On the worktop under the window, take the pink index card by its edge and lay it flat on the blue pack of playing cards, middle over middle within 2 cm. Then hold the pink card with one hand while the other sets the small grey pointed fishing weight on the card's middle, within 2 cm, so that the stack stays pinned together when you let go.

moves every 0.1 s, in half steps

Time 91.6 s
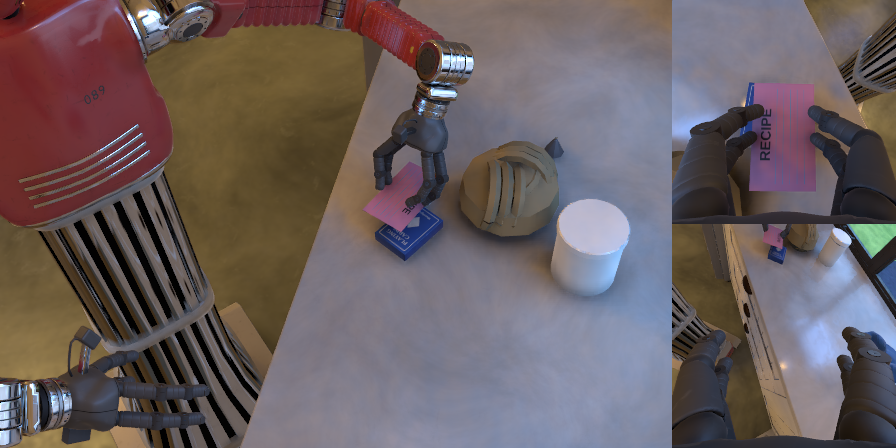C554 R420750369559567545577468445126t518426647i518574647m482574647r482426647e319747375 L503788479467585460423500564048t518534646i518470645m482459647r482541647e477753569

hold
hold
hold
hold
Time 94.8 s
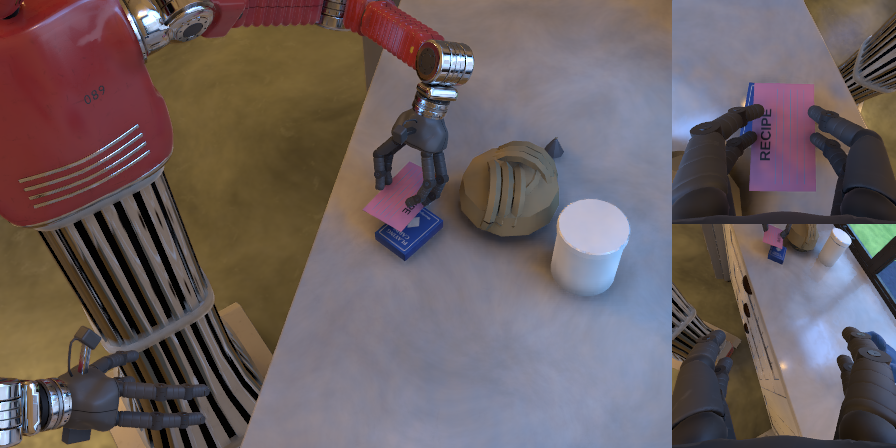C554 R420750369559567545577468445126t518426647i518574647m482574647r482426647e319747375 L503788479467585460423500564048t518534646i518470645m482459647r482541647e477753569

hold
hold
hold
hold
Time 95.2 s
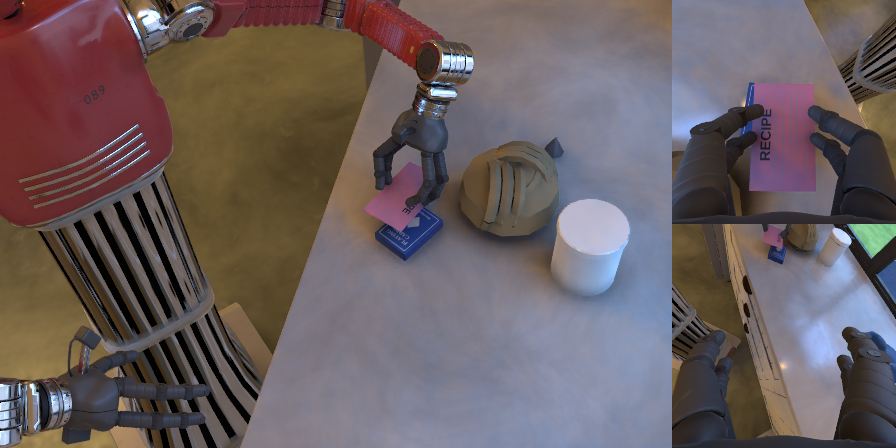C554 R420750369559567545577468445126t518426647i518574647m482574647r482426647e319747375 L503788479467585460423500564048t518534646i518470645m482459647r482541647e477753569

hold
hold
hold
hold
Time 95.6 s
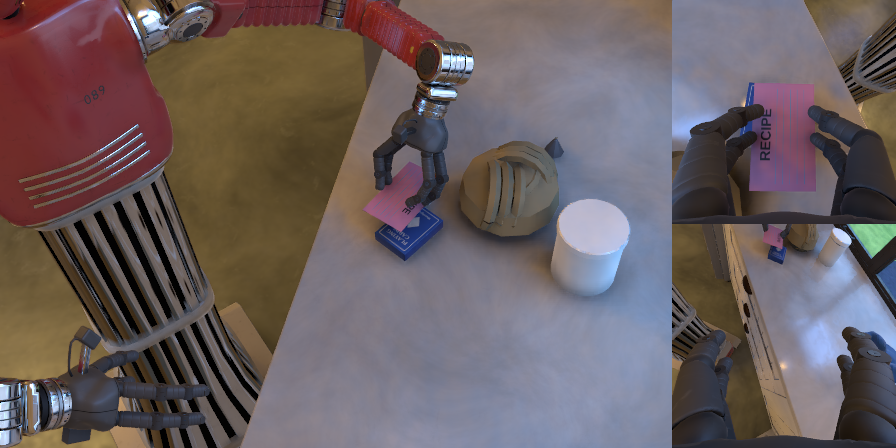C554 R420750369559567545577468445126t518426647i518574647m482574647r482426647e319747375 L503788479467585460423500564048t518534646i518470645m482459647r482541647e477753569

hold
hold
hold
hold
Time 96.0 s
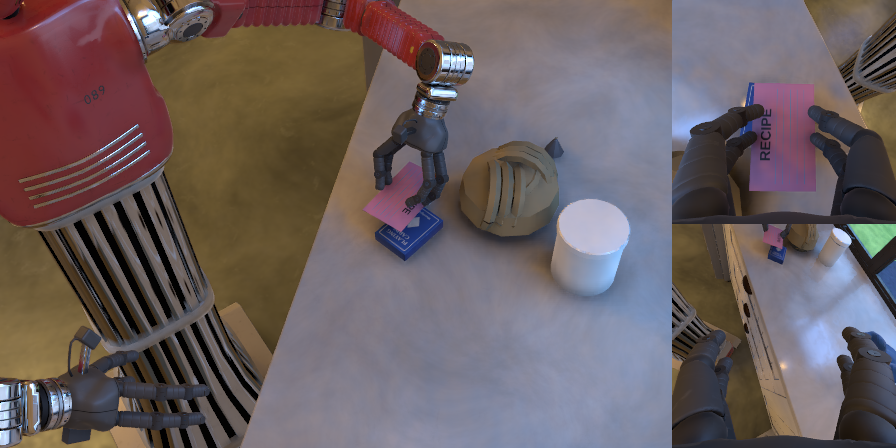C554 R420750369559567545577468445126t518426647i518574647m482574647r482426647e319747375 L503788479467585460423500564048t518534646i518470645m482459647r482541647e477753569

hold
hold
hold
hold
